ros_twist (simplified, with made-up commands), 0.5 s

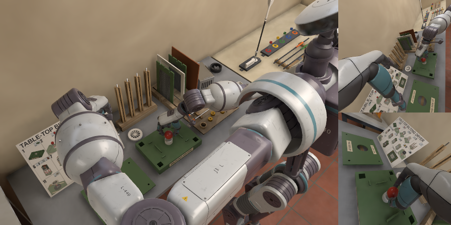R 473 196 82, -1 0 -100, 72 69 -1, 23, tips 21 27 153, 22 85 155, 9 56 79. L 458 518 427, 0 0 -100, -71 71 0, 119, tips 22 14 152, 30 -130 154, 6 -130 154. Base. Camera -192 769 1241, 50 -43 -75, -66 -75 0

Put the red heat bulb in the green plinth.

right_twist: {linear: {x: 0.000, y: 0.001, z: 0.000}, angular: {x: -0.01, y: 0.00, z: -1.27}}
right_gripper: {position: 0.008}
right_thumb: {thumb_x: 0.000, thumb_y: 0.000, thumb_z: 0.000}
right_index: {index_x: 0.000, index_y: 0.000, index_z: 0.000}
right_middle: {middle_x: 0.000, middle_y: 0.000, middle_z: 0.000}
left_twist: {linear: {x: 0.000, y: 0.000, z: 0.000}, angular: {x: 0.00, y: 0.00, z: 0.00}}
left_gripper: {position: 0.119}
left_thumb: {thumb_x: 0.000, thumb_y: 0.000, thumb_z: 0.000}
left_index: {index_x: 0.000, index_y: 0.000, index_z: 0.000}
left_middle: {middle_x: 0.000, middle_y: 0.000, middle_z: 0.000}
cmd_vel: {linear: {x: 0.000, y: 0.000}, angular: {z: 0.000}}
